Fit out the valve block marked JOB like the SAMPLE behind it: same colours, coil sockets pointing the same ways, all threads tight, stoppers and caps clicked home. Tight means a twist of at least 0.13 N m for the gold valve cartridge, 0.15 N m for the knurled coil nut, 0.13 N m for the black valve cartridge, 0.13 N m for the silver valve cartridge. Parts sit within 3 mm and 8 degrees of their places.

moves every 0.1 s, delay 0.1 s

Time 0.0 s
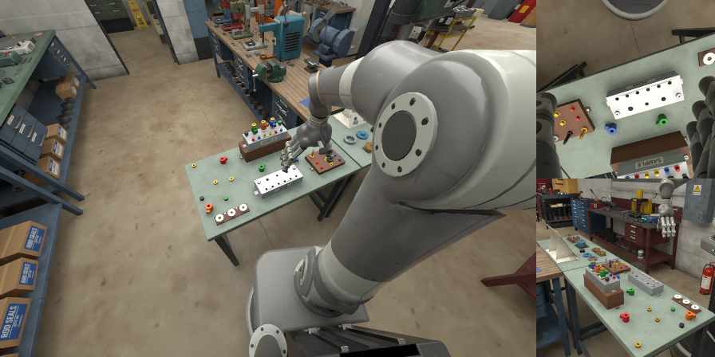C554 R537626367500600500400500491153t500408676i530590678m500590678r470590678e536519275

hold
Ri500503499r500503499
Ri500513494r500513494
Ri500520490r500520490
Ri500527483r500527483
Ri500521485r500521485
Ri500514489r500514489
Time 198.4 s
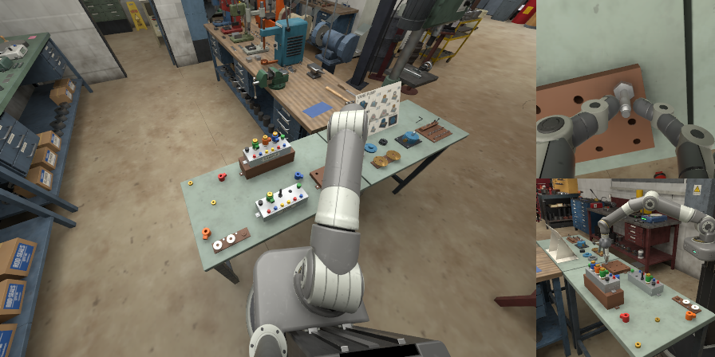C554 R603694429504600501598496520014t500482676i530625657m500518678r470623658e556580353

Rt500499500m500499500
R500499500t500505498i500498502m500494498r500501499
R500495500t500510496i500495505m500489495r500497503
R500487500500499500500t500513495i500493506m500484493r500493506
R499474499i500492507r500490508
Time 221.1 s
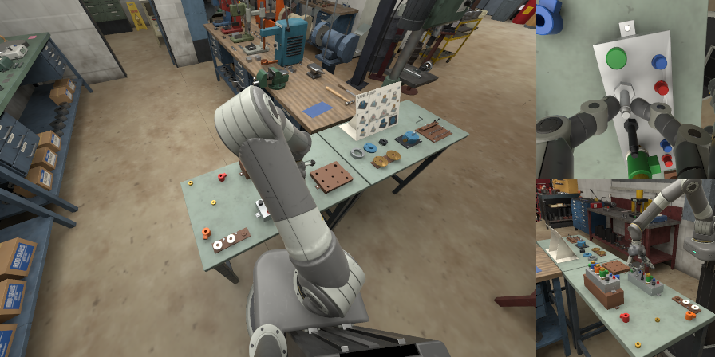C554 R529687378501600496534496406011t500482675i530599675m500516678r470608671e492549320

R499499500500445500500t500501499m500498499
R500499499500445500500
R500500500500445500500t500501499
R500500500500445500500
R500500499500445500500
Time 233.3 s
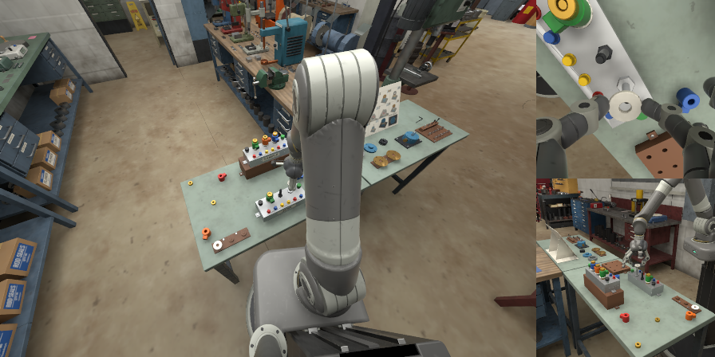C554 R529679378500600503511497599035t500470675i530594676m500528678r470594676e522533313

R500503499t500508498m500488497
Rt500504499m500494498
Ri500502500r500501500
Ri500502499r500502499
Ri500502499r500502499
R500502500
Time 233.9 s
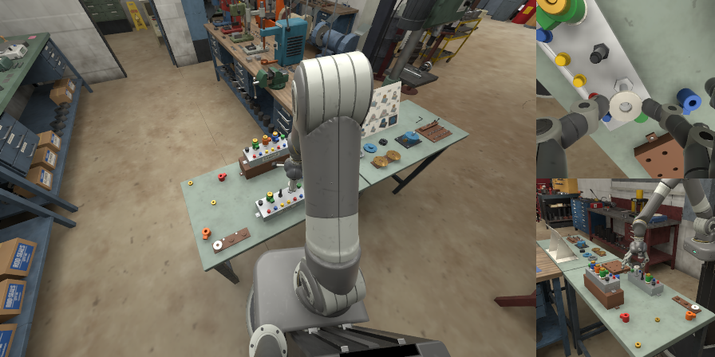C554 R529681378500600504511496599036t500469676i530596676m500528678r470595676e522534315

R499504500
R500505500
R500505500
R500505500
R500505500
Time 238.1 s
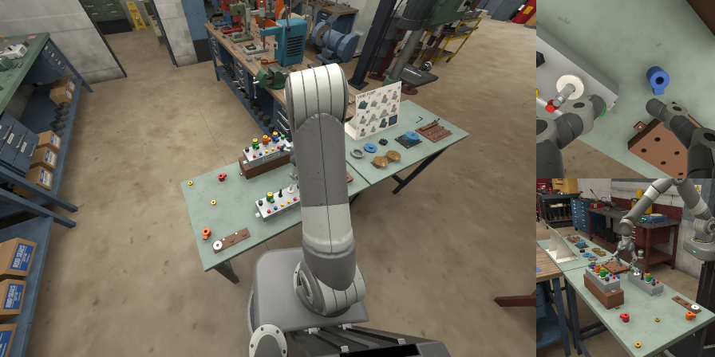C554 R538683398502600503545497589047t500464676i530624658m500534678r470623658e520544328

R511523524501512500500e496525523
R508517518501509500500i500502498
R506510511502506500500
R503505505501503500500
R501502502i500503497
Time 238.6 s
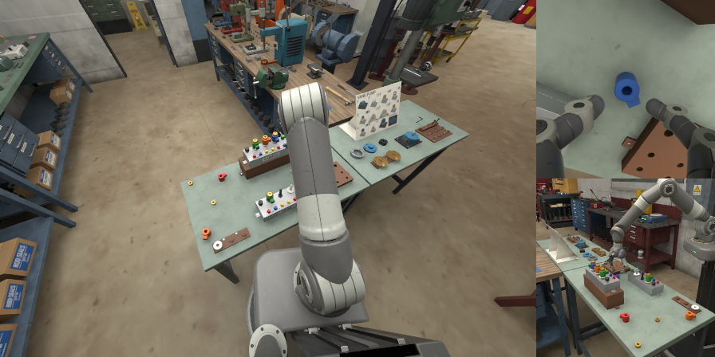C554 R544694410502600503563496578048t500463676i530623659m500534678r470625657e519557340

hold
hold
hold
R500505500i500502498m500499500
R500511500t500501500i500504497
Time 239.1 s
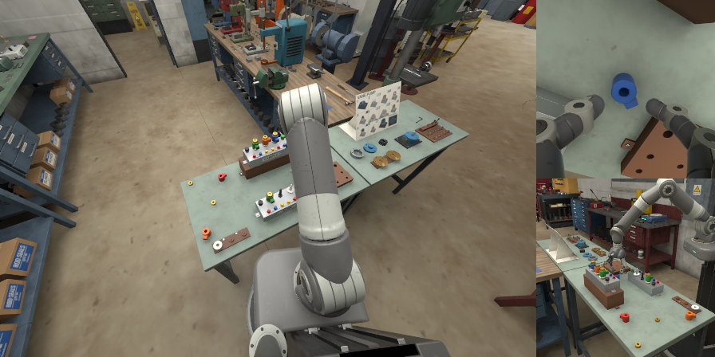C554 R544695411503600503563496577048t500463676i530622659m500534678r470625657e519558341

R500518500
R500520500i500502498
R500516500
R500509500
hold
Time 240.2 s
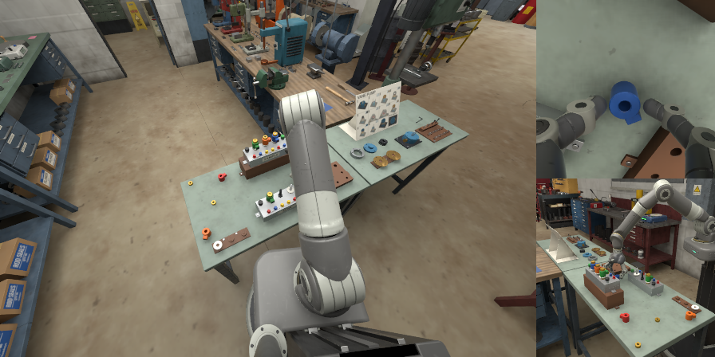C554 R544704411503600503563496577040t500467676i530625657m500530678r470625657e520563345

Rt500504500m500495500
R501500499500499500500t500504500m500495500
Rt500501500m500498499
R500500500t500505499i500497503m500490497r500498502
R500496500t500511496i500493506m500482493r500494505
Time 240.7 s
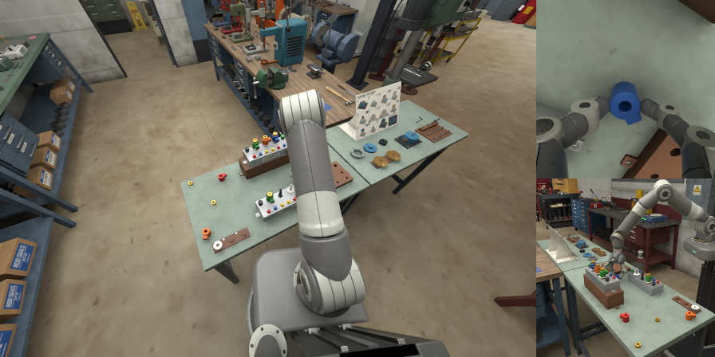C554 R544704411503600503563496578033t500470676i530625657m500526678r470625657e520563345

R500489499t500515495i500493506m500476491r500492507
R499477498501501500500i500492506m500478492r500492506
R497467495501504500500t500515495i500492506m500477492r500492506
R493460486500509500500i500492506r500492506
R490458478499514500500i500492505r500492505
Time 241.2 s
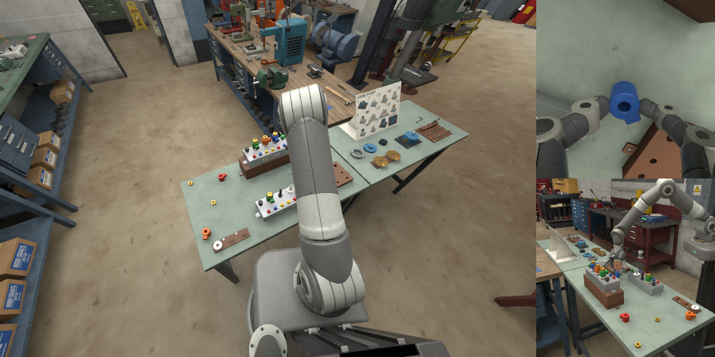C554 R543695409502600504565495576030t500471675i530615665m500524678r470615665e519557340

R487461471499519500500i500492505r500492505
R485465465499523500500i500493504r500494504
R483468462499525500500i500492504r500493504
R483471462499525499500
R483478463499525500500i500494503r500498501
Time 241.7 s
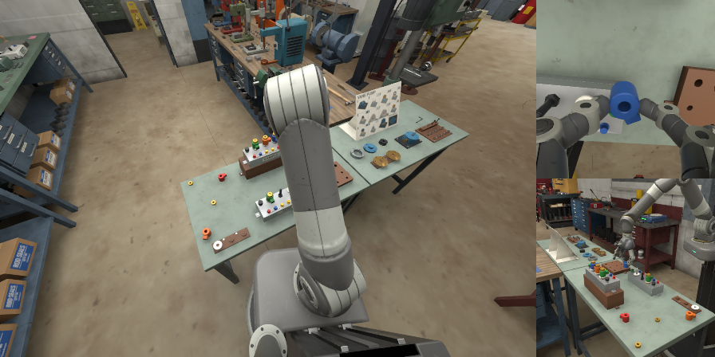C554 R536675393503600503588496547030t500471675i530603673m500524678r470604672e511540321

R484486466499523500500i500494503r500498501
R489500476498516500500
R494512486498509500500
R498514495499504500500
R500508498r500498501
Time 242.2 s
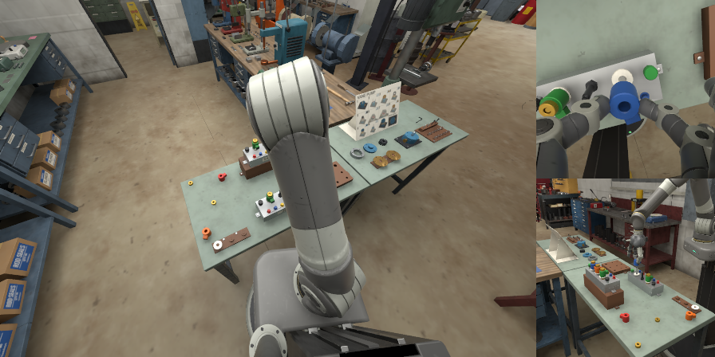C554 R529671378504600501599496514030t500471675i530595676m500524678r470600675e506534308

R500502499
hold
hold
R500500500
hold
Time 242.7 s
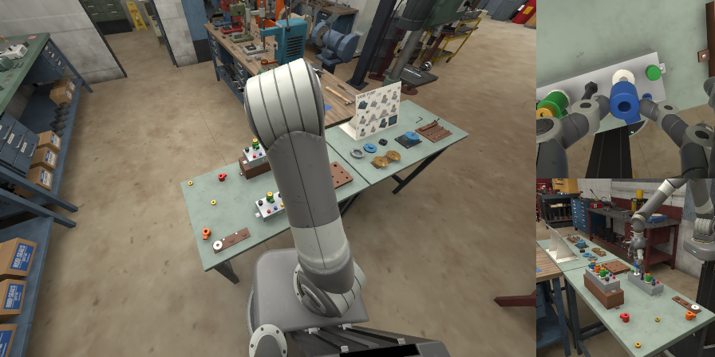C554 R529673378504600501599496513030t500471675i530595676m500524678r470598675e506535309

R501502499
R501504499
R501504499
R500504500
R500505500
R500505500
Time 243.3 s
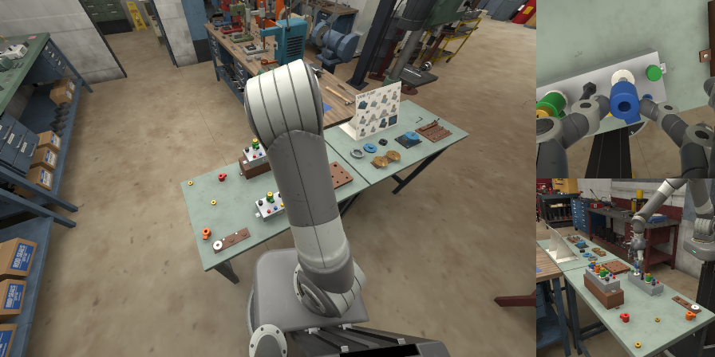C554 R529675377504600501599496513030t500471675i530595676m500524678r470598675e505536311

R500504500
R500504500
R500504500
R500504500
R500504500
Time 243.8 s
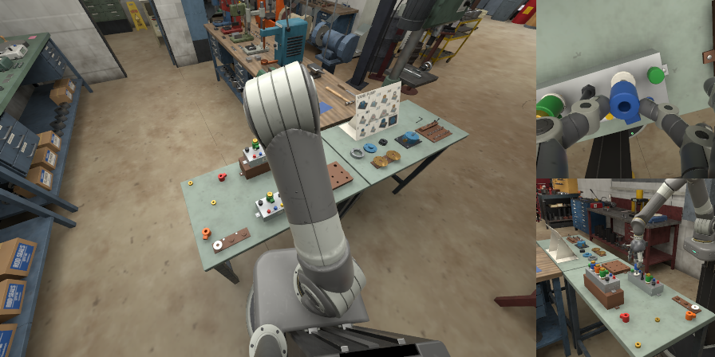C554 R530678377504600501599496513030t500471675i530595676m500524678r470598675e505537313

R500505500
R500505500
R500504500
R500504500
R500504500
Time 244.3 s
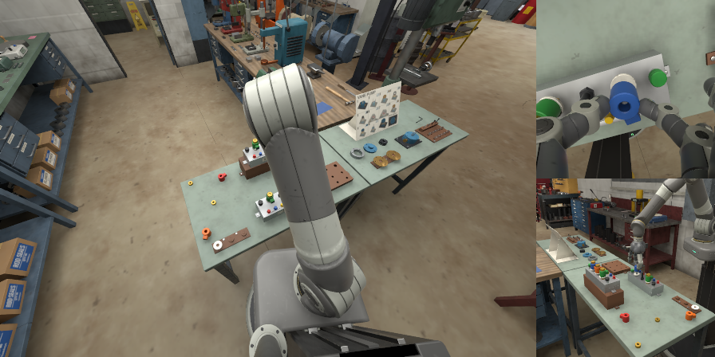C554 R529681377504600501599496513030t500471675i530595676m500524678r470598675e504538314

R500505501
R500505500
R500504500
R500504500
R500505500
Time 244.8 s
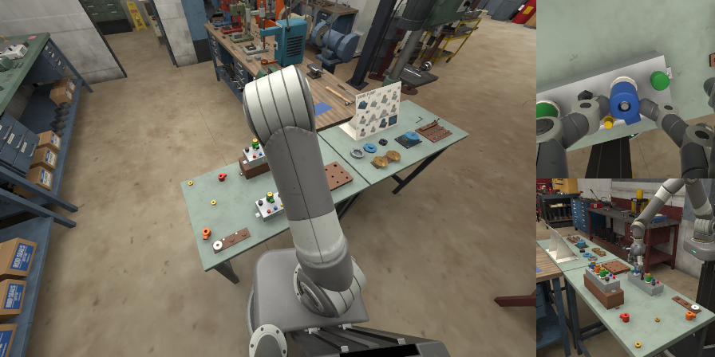C554 R529684378504600501599496513030t500471675i530595676m500524678r470598675e504540316

R500505500
R500504500
R500503500
R500502500
hold
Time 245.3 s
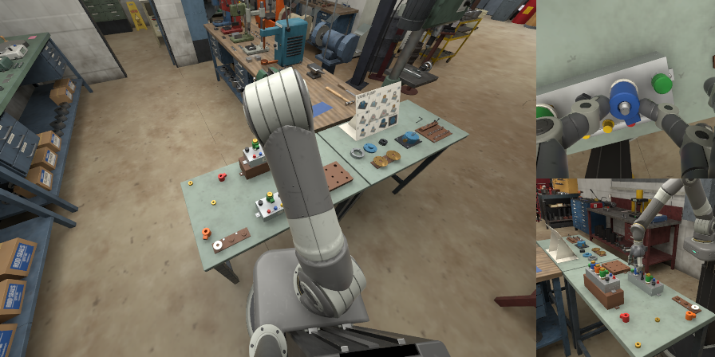C554 R529686378504600501599496513030t500471675i530595676m500524678r470598675e504541318

hold
R501501500499500503500t500508498m500488497
R501500500499500505500t500499500m500499500
R501499500500501504500t500498500m500501500
R500499500500500502500t500497500m500503500
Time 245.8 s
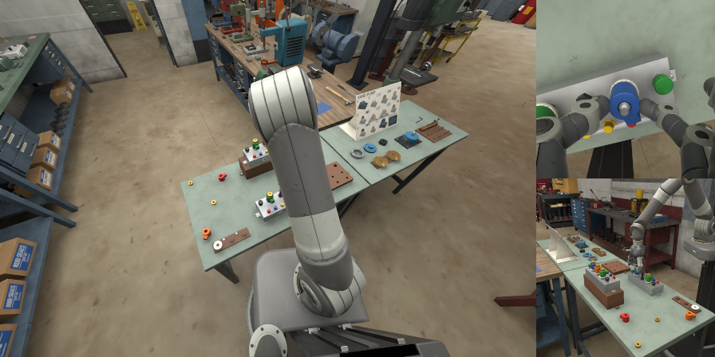C554 R530686378500600500599500513031t500470675i530595676m500525678r470598675e506541319

R499499500t500497500m500503500
R500498500t500496500i500509496m500506500r500508496
R501493500t500498500i500517491r500515491
R498487499i500521487r500515491
R488480498500498500500i500518487r500512491
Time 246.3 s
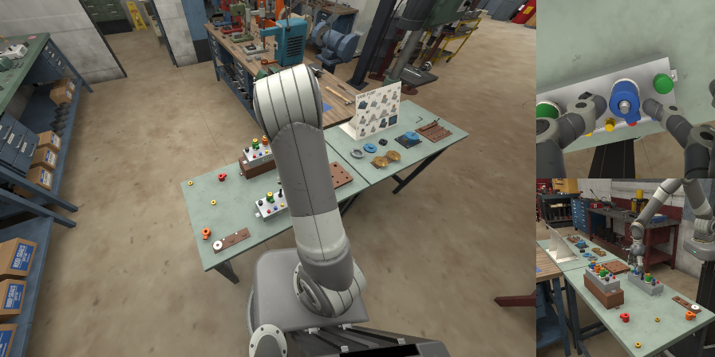C554 R530685378499600500599501513042t500466676i530603673m500531678r470605672e508540318

R476476498500495500500i500512491r500510492
R459484496500492500500i500508493r500509492
R444495495500489500500r500508494
R438504494499488500500i500502498
R439508494499487500500i500503497e474509493
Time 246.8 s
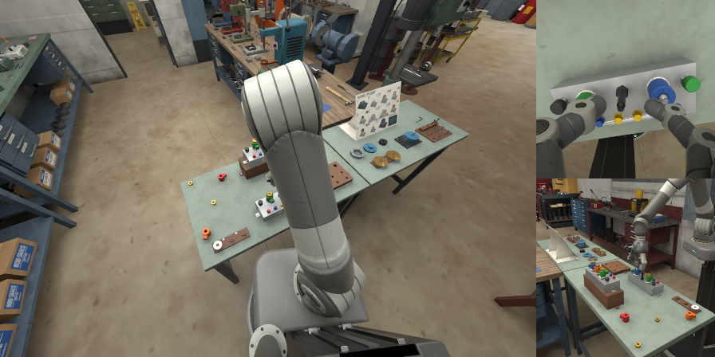C554 R512676376499600500597501524043t500466676i530621661m500532678r470622659e503535309

R440510494500487500500i500503497
R439510494500488500500i500505496
R439510494500488501500i500505496
R439511494500488501500
R440511494500487501500i500503497
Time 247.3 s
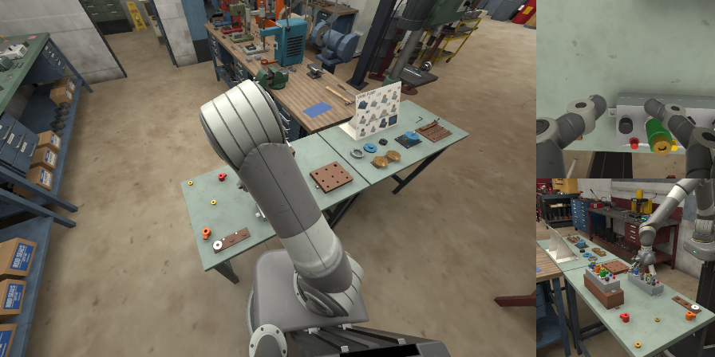C554 R478681373499600499588501547043t500466676i530622660m500532678r470624657e489541305

R440510494500487501500
R440510494500488501500
R441511494501488500500
R445512495501489501500
R451513495500490501500
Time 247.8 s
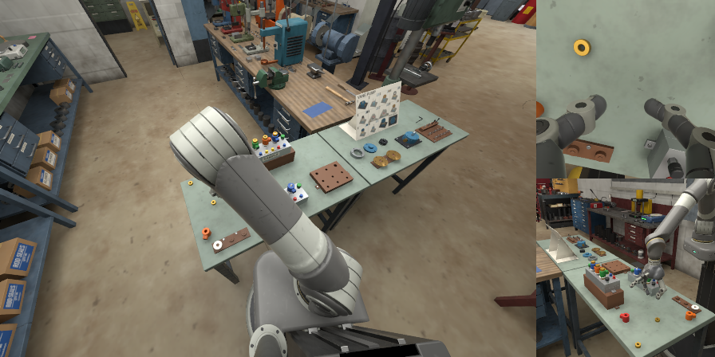C554 R445687369500600499575501567043t500466676i530624657m500532678r470624657e475551304

R463513496500493501500
R473512498500495501500
R485509499500497501500
R495506500
R500503500
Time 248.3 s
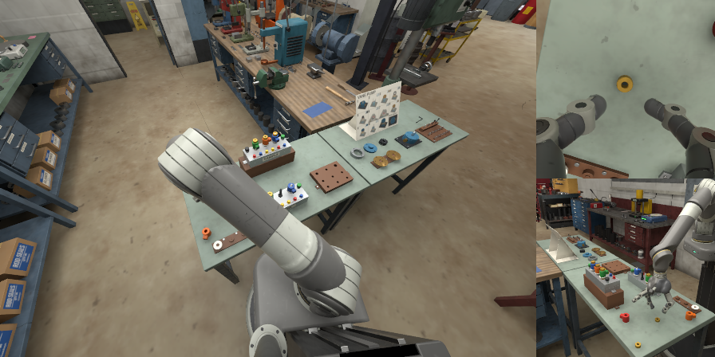C554 R426694368500600498565501576043t500466676i530624657m500532678r470624657e467561305

hold
R500500500
hold
R500501500t500503500m500496500
R500504500i500499501m500494499r500499501
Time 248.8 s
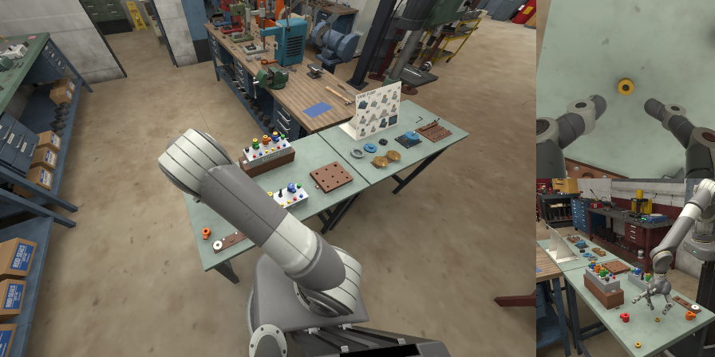C554 R426695368499600499565502576043t500466676i530624657m500532678r470624657e466561305

R500510500i500501500m500497500r500500499
R501517500t500504499i500499501m500494498r500499501
R501522500t500509498i500494505m500487496r500494505
R501524500t500501500i500500499m500501500r500501499
R500522501t500498501i500505496m500506502
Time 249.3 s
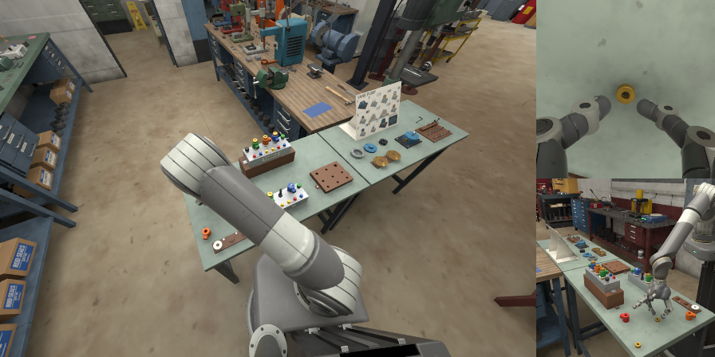C554 R426703368499600498565502576025t500473675i530619662m500521675r470621660e465565308

R501515500i500507494
R501508500
hold
hold
Rt500504500m500498501
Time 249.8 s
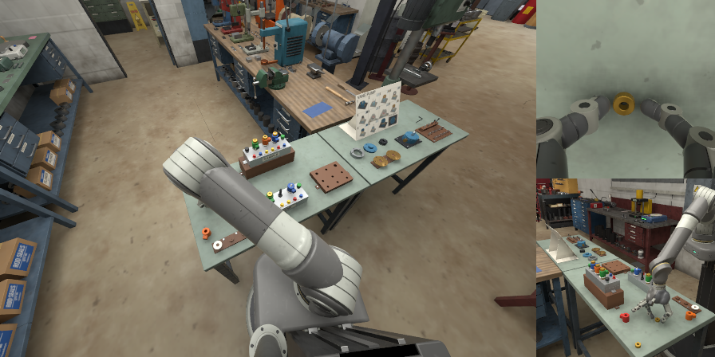C554 R426709368499600499566501576034t500470676i530625657m500527677r470625657e463569310

R500502499500499500500m500497501
Rt500505500
Rt500505500m500496500
Rt500505500m500495500
Rt500505500
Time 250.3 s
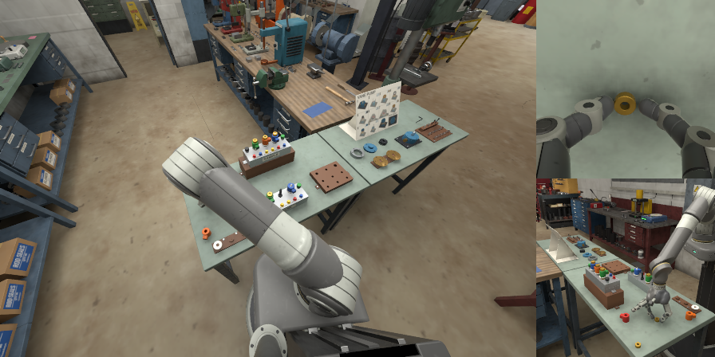C554 R426709368499600499565501576027t500475676i530625657m500525678r470625657e463569309

R500502500500499500500t500505500m500496500
Rt500501500m500498500
Rt500504499i500498502m500493498r500497503
R501502500t500507497i500494506m500487496r500493506
R501497500t500509497i500491508m500486495r500493506
